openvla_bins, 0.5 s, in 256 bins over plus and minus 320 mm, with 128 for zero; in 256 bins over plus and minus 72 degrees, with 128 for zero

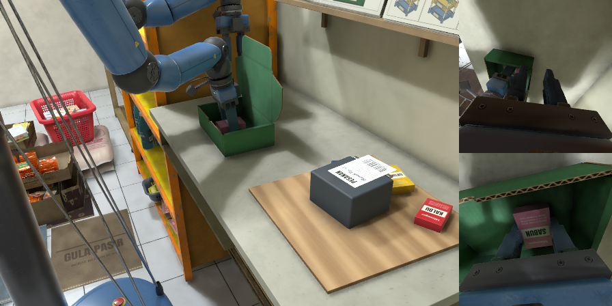R 2 -90 1217, 19 83 52, -35 -44 83, 50. L 17 -302 1282, 8 96 28, 93 -17 31, 31. Base. Camera 1401, -6 -87 -48

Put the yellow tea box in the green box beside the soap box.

128 124 126 128 128 128 167 128 128 128 128 128 128 84 128 128 128
